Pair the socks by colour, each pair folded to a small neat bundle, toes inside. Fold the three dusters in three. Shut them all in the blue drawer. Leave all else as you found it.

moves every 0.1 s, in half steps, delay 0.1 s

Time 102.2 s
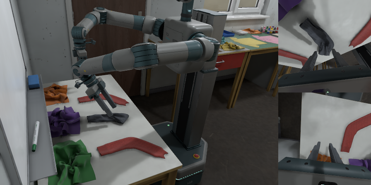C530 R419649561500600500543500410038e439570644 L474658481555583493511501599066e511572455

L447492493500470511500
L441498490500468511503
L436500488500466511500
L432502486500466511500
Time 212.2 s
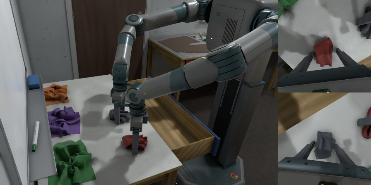C530 R484672483500600500480500402089e499566558 L505672434500600500505500600101e571557406

hold
R502498501500500500497 L502498501500500500497
hold
hold
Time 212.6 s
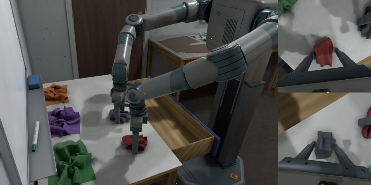C530 R484672483500600500480500402083e499566558 L505672434500600500505500600095e571557406

hold
hold
R501498503500500500497 L502496501499500502497
R502498501500500500496
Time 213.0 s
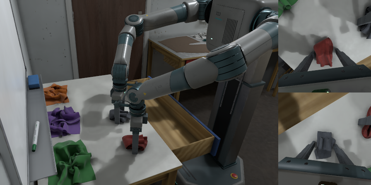C530 R484672483500600500480500402080e499566558 L505672433500600500505500600092e571557406

L502496501500500500497
R502498501500500500497 L504498502500500500500
L501498503500500500497
R501498503500500500497
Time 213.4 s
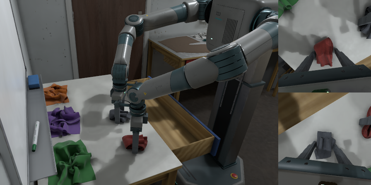C530 R484672482500600500480500402076e499566558 L505671433500600500505500600086e571557406

L501498503500500500497
R501496503500500500497
L504498502500500500497
hold
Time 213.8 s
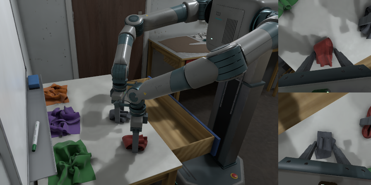C530 R484672483500600500480500402070e499566558 L505672434500600500505500600080e571557406

R502498501499500502497 L502498501500500500497
hold
R504498502500500500497 L502498501500500500497
hold
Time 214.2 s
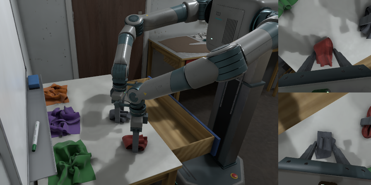C530 R484672483500600500480500402064e499566558 L505672433500600500505500600074e571557406

R502498501500500500497 L502498501500500500497
hold
R502498501500500500497 L502498501500500500497
hold
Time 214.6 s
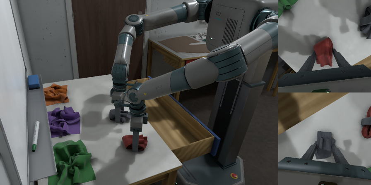C530 R484672482500600500480500402058e499566558 L505672433500600500505500600068e571557406

L501496503500500500497
hold
L501496503499500502497
L502498501
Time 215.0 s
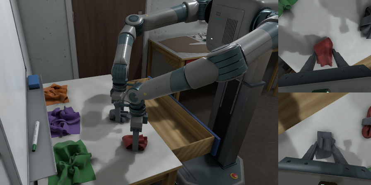C530 R484672482500600500480500402058e499566558 L505671434500600500505500600062e571557406

hold
L502498501500500500500
hold
hold
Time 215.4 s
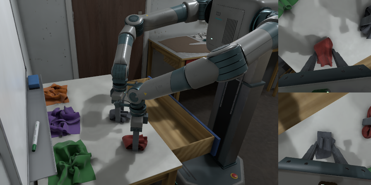C530 R484672482500600500480500402058e499566558 L505671433500600500505500600062e572557406

L502498501500500500503
hold
L504498502500500500497
hold
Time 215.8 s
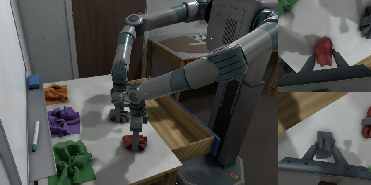C530 R484672482500600500480500402058e499566558 L505672433500600500505500600062e572557406

hold
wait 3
L502498501500500500503
hold
hold
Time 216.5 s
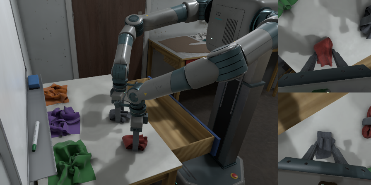C530 R484672482500600500480500402058e499566558 L505672433500600500505500600065e572557406

L501498503500500500497
hold
hold
hold
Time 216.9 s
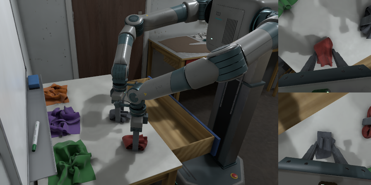C530 R484672482500600500480500402058e499566558 L505672434500600500505500600062e572557406

hold
hold
L502496501498500499503
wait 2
L502498501500500500497
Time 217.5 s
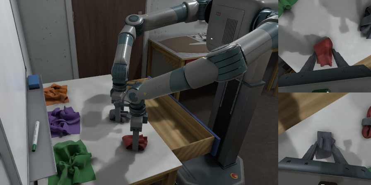C530 R484672483500600500480500402058e499566558 L505671434500600500505500600065e571557406

hold
hold
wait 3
L502498501499500502503
hold
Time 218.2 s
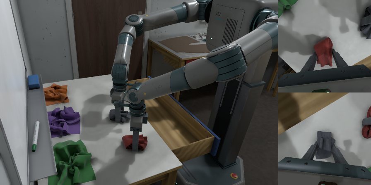C530 R484672482500600500480500402058e499566558 L505672434500600500505500600063e571557406

L502498501500500500497
L502498501500500500500
hold
hold
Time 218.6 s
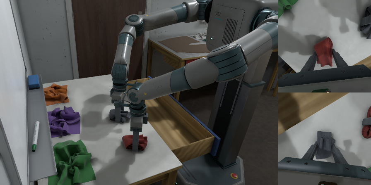C530 R484672482500600500480500402058e499566558 L505672433500600500505500600062e571557406

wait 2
R501498503498500499497 L501496503500500500497
R501498503498500499496 L501496503500500500496
hold
R502498501499500502497 L502498501500500500497
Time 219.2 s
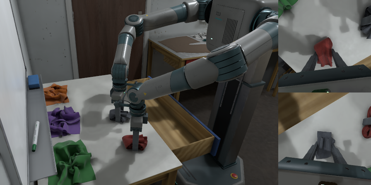C530 R484672483500600500480500402054e499566558 L505671434500600500505500600058e571557406

hold
R502498501500500500497 L502498501500500500497
R502498501500500500500
R502498501500500500497 L502498501500500500497
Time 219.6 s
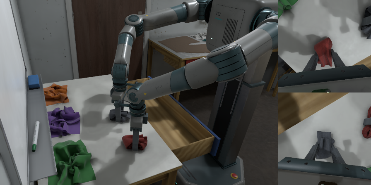C530 R484672483500600500480500402049e499566558 L505672433500600500505500600052e571557406

hold
hold
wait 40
R501498503500500500497 L503498503499500502497
R501498503500500500496 L503498503499500502509
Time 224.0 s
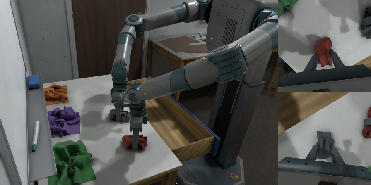C530 R484672482500600500480500402046e499566558 L505672433500600500505500600049e572557406

L502498501500500500497
R504498502500500500497 L502496501
hold
R502498501500500500497 L501498503500500500497
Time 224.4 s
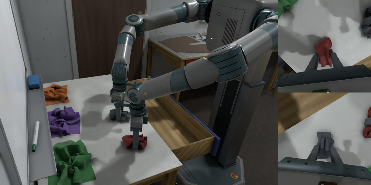C530 R484672483500600500480500402039e499566558 L505672433500600500505500600043e572557406

hold
R501498503500500500497 L502498501500500500497
hold
L502498501500500500497
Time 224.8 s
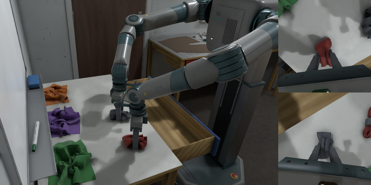C530 R484672483500600500480500402033e499566558 L505672434500600500505500600038e572558406

hold
hold
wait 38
R502498501500500500497 L502498501499500502497
R502498501500500500509 L502498501499500502509
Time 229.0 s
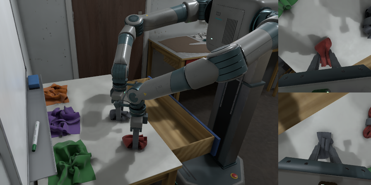C530 R484672483500600500480500402032e499566558 L505672433500600500505500600035e572558406

R502498501500500500497 L502498501498500499497
hold
R502498501500500500497 L501498503500500500497
hold
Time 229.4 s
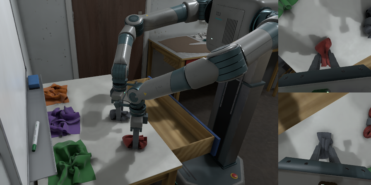C530 R484672483500600500480500402025e499566558 L505672433500600500505500600026e571558406

R502498501499500502497 L504498502500500500497
hold
R501498503500500500497 L502498501500500500497
R501498503500500500500
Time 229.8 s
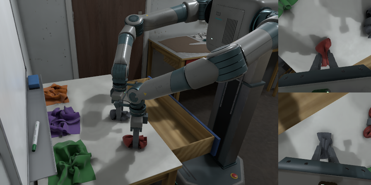C530 R484671482500600500480500402020e499566558 L505672434500600500505500600021e571558406

L502498501500500500497
hold
hold
hold
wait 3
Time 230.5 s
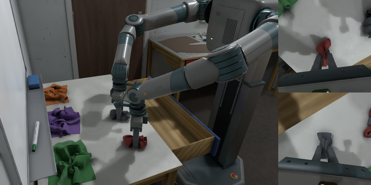C530 R484671483500600500480500402020e499566558 L505672433500600500505500600019e572558406

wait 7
R504488506 L505486504
R507474509 L508474506e502482496
R509460515 L512458507e503468493
R509452519 L514452508
R509452519 L514450508
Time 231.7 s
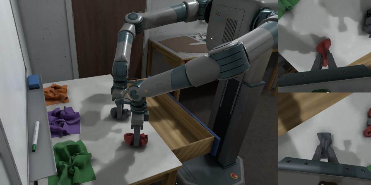C530 R484667484500600500480500402020e498562561 L506667434500600500505500600019e572553404

R508458517 L513458505
R506472511 L509472504
hold
hold
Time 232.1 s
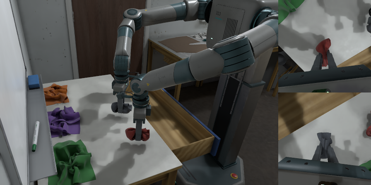C530 R485662486500600500480500402020e496559564 L508662435500600500505500600019e573550403

hold
hold
hold
hold
L503496503
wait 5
R505496513500498500500 L509498504499498502500
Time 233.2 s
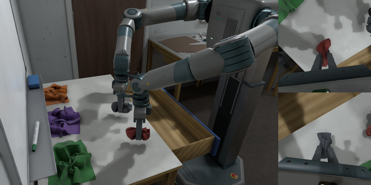C530 R485662486500600500480500402020e496559564 L508661435500600500505500600019e573549403

R510496528500496500500 L518496510499496502500
R515494548500492500500 L529496514500494500500
R518494560500490500500 L535494519500492500500
R520494571500488500500 L541494522500490500500
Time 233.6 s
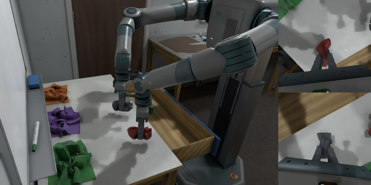C530 R487661492500600500483500401020e495558569 L511661437500600500502500600019e575548401

R523494579500488500500 L546492524500490500500e508490491
R524494586500486500500 L550492526500488500500e508488491
R528494592500486500500e494484580 L555494530500488500500e507486488
R529494595500484500500e496480581 L557494531500488500500
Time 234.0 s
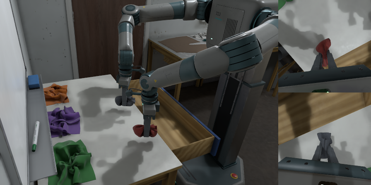C530 R490661505499600500490500400020e494556582 L519660441500600500496500600018e577546399

R530494598501484498500 L558494531500488500500
R530494598501484498500 L559494530501488498500
R528494597501484498500 L559496530501488498500
R527496594501484498500 L557496529501488498500
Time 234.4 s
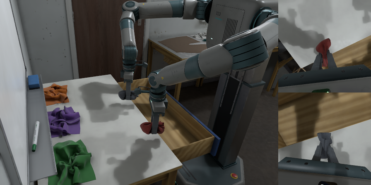C530 R494660520500600500499500400020e494552596 L527660445500600500489500599018e579544397

R529496591501486498500 L555496528500488500500
R528498586500486500500 L554498527500488500500e508496492
R527498583500486500500 L552498526500488500500
R526500583502486501500 L552500526500490500500
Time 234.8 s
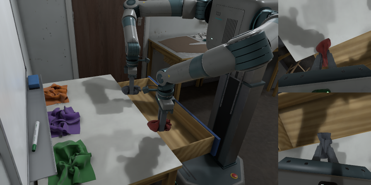C530 R498660534500600499507499400020e496551609 L536660450499600500483500598018e581544396

R526500583502486501500 L552500526501490498500e514518488
R526502583502484501500 L553502525501490498500e520534484
R526504583501484498500 L553504525500490500500e520534484
R526504583501484498500 L553506525500490500500e515532489
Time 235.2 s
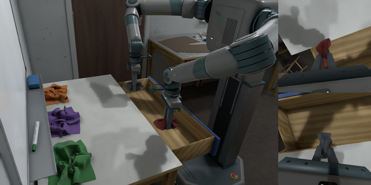C530 R502660547499600500516500401020e499551621 L544660454500600500477500597018e583547394

R526506583501484498500 L552506526500490500500e509522493
R526506583500486500500 L552506526500490500500
R528508582500486500500 L552508526500490500500
R526508581500486500500e542514579 L551508524500490500500
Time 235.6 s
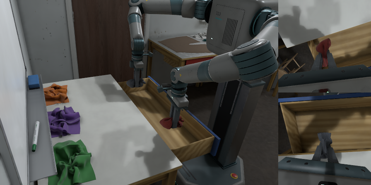C530 R506662560500600499524500403020e504550634 L551661458500600500472500596018e585551393

R526510576500486500500e545518578 L551510524500490500500
R527512575502486501500e542512570 L549510523500492500500
R526512572502486501500 L549512523500492500500
R526512567502488501500 L547514522500492500500
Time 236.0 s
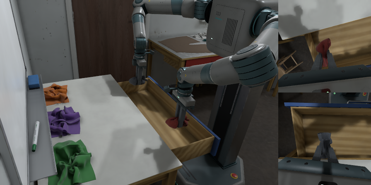C530 R509664573500600500531500405020e511552646 L559663462500600499467500594018e585554393

R523512562500488500500e543510557 L548514520500492500500
R524514560500490500500e544516554 L544514519500492500500
R524516556500492500500e543516551 L544516519502492501500
R523520553500492500500 L542522518
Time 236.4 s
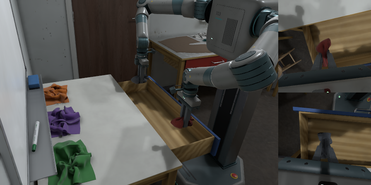C530 R513666582500600500537500407020e518554655 L566665465500600500463500593018e586559393

R524528550500492500500 L542528518500494500500
R525538548 L542540518500494500500
R526548546502494501500 L542550518500494500500e502550512
R523556543502494501500e520528515 L540558517500494500500
